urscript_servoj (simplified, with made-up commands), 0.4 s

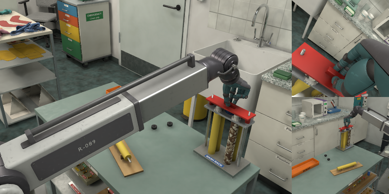R joints -9 101 219 5 -64 -7, 831 156 271, 0 1 -100, 96 27 0, 8, tips 15 36 121, 23 59 122, 6 59 122, -8 30 75, -17 31 67. Torso joints 686. Base. Camera 147 -568 818, 37 79 -49, 91 -41 2
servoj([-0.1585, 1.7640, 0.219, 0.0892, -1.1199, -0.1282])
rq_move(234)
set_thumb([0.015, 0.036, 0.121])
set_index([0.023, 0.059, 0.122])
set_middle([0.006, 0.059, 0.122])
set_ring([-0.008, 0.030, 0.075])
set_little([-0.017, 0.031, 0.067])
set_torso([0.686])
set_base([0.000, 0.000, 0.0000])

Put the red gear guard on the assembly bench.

servoj([-0.1585, 1.7748, 0.221, 0.0884, -1.1309, -0.1267])
rq_move(255)
set_thumb([0.017, 0.048, 0.117])
set_index([0.022, 0.054, 0.121])
set_middle([0.006, 0.050, 0.119])
set_ring([-0.008, 0.029, 0.069])
set_little([-0.016, 0.030, 0.060])
set_base([0.000, 0.000, -0.0004])
